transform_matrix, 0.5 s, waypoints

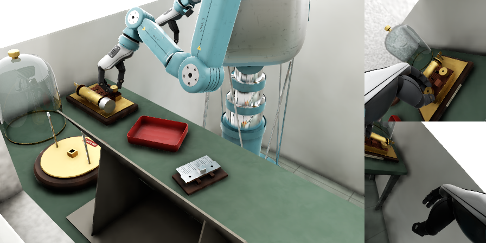R 323 -89 95, 0 0 -100, 100 0 0, 55, tips 15 12 124, 21 82 126, 4 82 125. L 411 229 70, 0 0 -100, -70 -71 0, 16, tips 16 -30 124, 24 -60 125, 7 -61 125. Base. Camera -24 1139 617, 19 -80 -57, -98 -22 -1
right matrix: 0.000 1.000 -0.001 0.323 1.000 0.000 0.000 -0.089 0.000 -0.001 -1.000 0.095; gripper: 0.055; thumb: 0.015 0.012 0.124; index: 0.021 0.082 0.126; middle: 0.004 0.082 0.125
left matrix: 0.712 -0.702 0.003 0.411 -0.702 -0.712 0.000 0.229 0.002 -0.002 -1.000 0.070; gripper: 0.016; thumb: 0.016 -0.030 0.124; index: 0.024 -0.060 0.125; middle: 0.007 -0.061 0.125
base: 0.000 0.000 0.000

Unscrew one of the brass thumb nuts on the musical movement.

right thumb: 0.015 0.011 0.124; index: 0.021 0.083 0.126
left matrix: 0.666 -0.746 0.000 0.411 -0.746 -0.666 0.001 0.228 -0.001 -0.001 -1.000 0.079; gripper: 0.021; thumb: 0.016 -0.027 0.124; index: 0.024 -0.063 0.126; middle: 0.007 -0.064 0.125
